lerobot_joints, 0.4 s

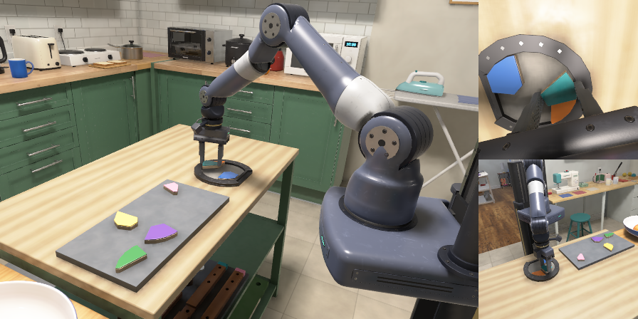R joints 37 64 62 1 55 -123, 517 -343 842, 1 1 -100, 100 -7 1, 50. Torso joints 540. Base. Camera 280 688 1306, 12 -91 -40, -99 -16 6
{"j1.pos": 37.1, "j2.pos": 63.6, "j3.pos": 61.6, "j4.pos": 0.6, "j5.pos": 54.6, "j6.pos": -123.2, "grip.pos": 46, "t1.pos": 540.0, "forward.pos": 0.0, "left.pos": 0.0, "turn_left.pos": 0.0}

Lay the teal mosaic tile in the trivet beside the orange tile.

{"j1.pos": 37.1, "j2.pos": 65.5, "j3.pos": 60.6, "j4.pos": 0.6, "j5.pos": 53.8, "j6.pos": -123.0, "grip.pos": 37, "t1.pos": 540.1, "forward.pos": 0.0, "left.pos": 0.1, "turn_left.pos": 0.0}
